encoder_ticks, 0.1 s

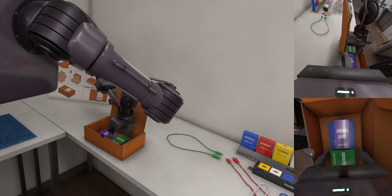R joints 49 29 -74 87 -69 -25 42, 434 -44 832, -1 25 -97, 100 3 0, 95. L joints 60 38 -74 72 -60 33 34, 518 57 956, -14 -82 -55, -98 3 20, 6. Torso joints 821. Base. Camera -207 -679 1387, 74 57 -37, 63 -77 8
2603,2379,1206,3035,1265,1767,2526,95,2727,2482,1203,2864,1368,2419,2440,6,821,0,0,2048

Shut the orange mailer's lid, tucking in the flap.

2653,2397,1199,3095,1216,1793,2599,95,2728,2482,1203,2864,1367,2420,2441,0,820,0,0,2048
